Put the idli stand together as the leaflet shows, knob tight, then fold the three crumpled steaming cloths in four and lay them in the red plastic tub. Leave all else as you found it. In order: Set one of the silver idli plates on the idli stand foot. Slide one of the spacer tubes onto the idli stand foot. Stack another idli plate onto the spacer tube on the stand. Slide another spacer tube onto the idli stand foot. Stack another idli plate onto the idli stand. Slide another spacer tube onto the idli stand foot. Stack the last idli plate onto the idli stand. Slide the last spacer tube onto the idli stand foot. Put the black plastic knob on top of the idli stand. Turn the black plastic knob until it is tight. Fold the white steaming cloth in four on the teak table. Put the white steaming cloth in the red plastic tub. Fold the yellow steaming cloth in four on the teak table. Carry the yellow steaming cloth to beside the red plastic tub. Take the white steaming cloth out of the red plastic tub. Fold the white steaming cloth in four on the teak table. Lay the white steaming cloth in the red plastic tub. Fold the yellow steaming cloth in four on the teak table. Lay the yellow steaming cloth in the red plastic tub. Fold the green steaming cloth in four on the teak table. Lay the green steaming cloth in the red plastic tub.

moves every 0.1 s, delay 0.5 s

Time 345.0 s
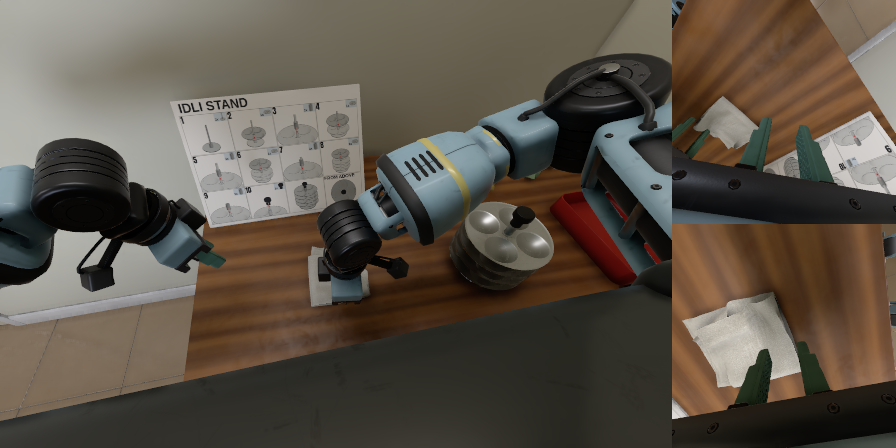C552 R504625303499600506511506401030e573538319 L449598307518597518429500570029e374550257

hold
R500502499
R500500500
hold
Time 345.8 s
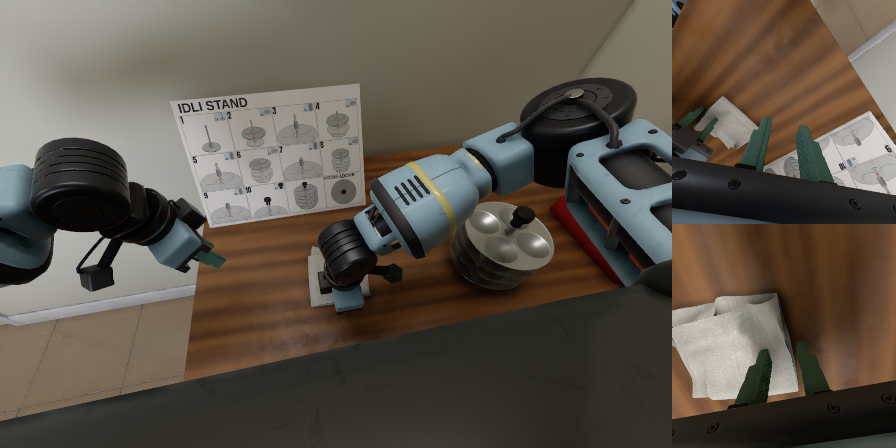C552 R504635303498600507520507402030e571545319 L449598307518597518429500570029e374550257

R500503500
R500503500
R500503501
R500503501
R500503500500500500496
R500503501
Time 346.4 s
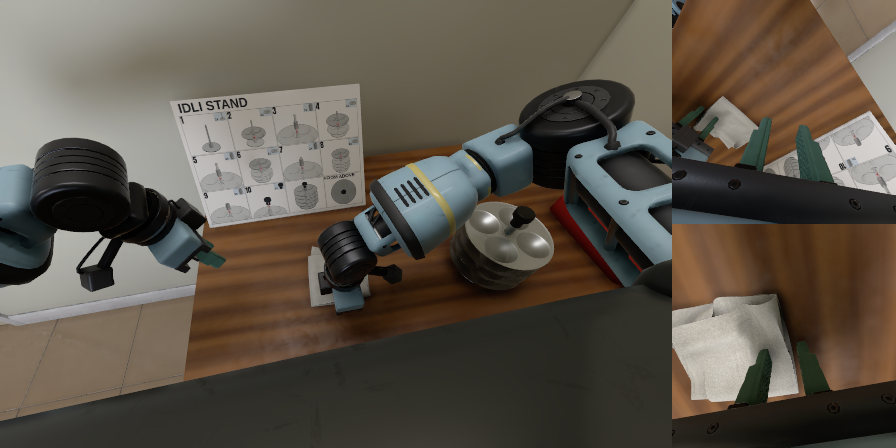C552 R504636303498600507520507402030e571545319 L449598307518597518429500570029e374550257

R500503502500500500493
R499502503
R500502503500500500490
R500502503500500500490
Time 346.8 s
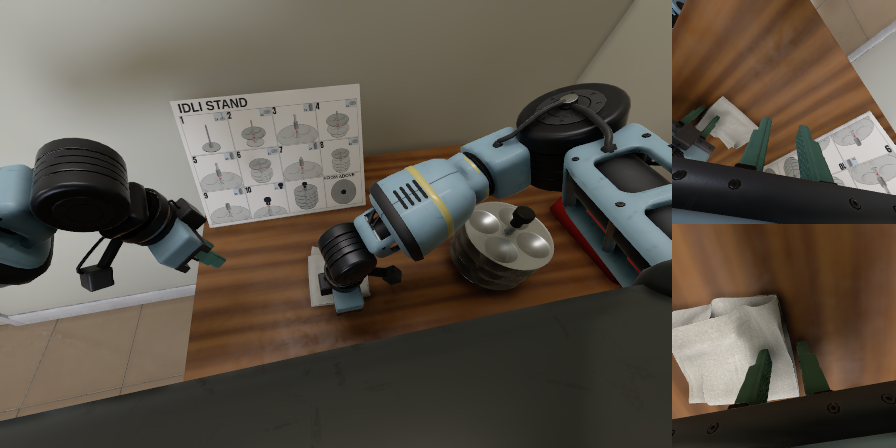C552 R504637303498600507520507402030e571546319 L449598307518597518429500570029e374550257

R500503502500500500497
R500503503
R500503503
R500502504
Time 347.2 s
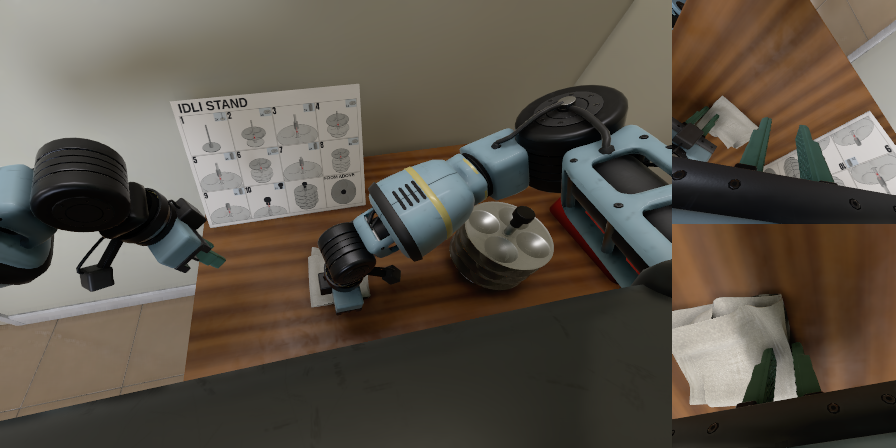C552 R504637304498600507520507402014e571546319 L449598307518597518429500570029e374550257

R500502504
hold
hold
hold
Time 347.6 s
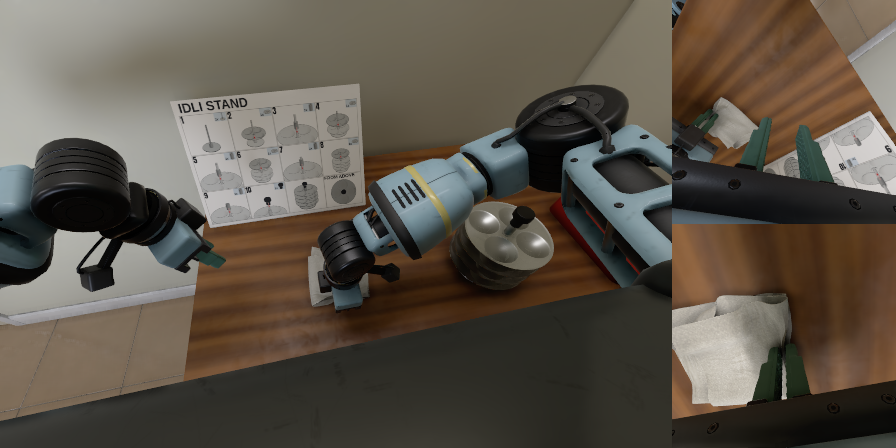C552 R504637305498600507520507402007e571546319 L449598307518597518429500570029e373550257

R500495502498500499500
R500489503496500499500
R499484505496500499495
R499479507496500499500
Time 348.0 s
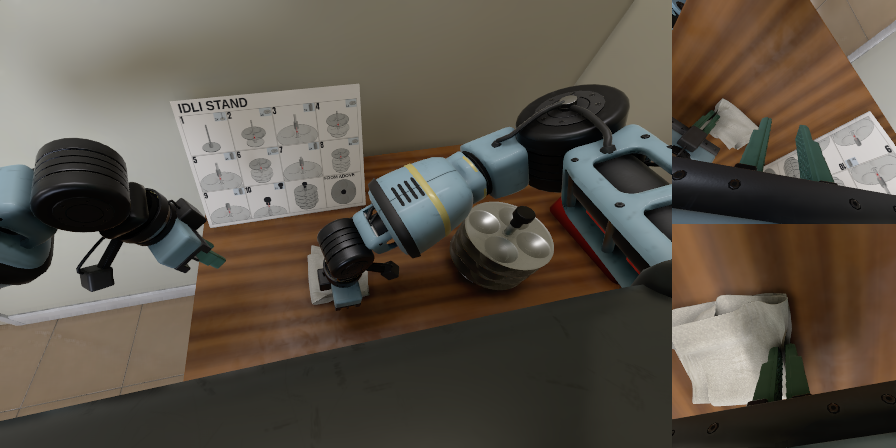C552 R504637306498600507520507402006e571546319 L449598307518597518429500570029e374550257

R499477510497500499500
R499477513
R499477515
R499477515
